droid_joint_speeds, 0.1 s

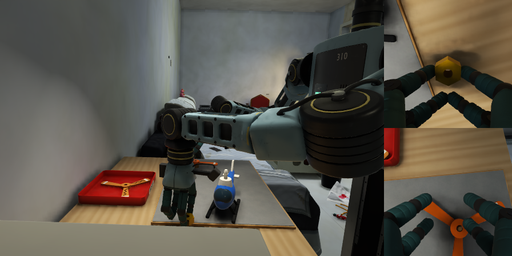R joints -8 47 -2 124 29 -76 125, 473 -339 852, 54 -7 -84, -14 -99 -1, 38, tips 19 -27 131, 19 27 131, -19 28 131, -19 -27 131. L joints 63 24 -76 79 -115 87 124, 513 99 811, 0 0 -100, 31 95 0, 26, tips 18 21 131, 19 -21 131, -19 -6 126, -19 6 126. Torso joints 686. Base. Camera 516 612 1114, -5 -98 -18, -100 5 3

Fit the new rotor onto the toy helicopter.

[-0.04, 0.07, 0.03, 0.00, 0.06, 0.01, 0.05, 0.66, 0.000, 0.000, 0.000, 0.000, 0.000, 0.000, 0.000, 0.000, 0.000, 0.000, 0.000, 0.000, 0.00, 0.00, 0.00, -0.01, 0.00, 0.00, 0.00, 0.90, 0.000, 0.000, 0.000, 0.000, 0.000, 0.000, 0.000, 0.000, 0.000, 0.000, 0.000, 0.000, 0.000, 0.000, 0.000, 0.00]
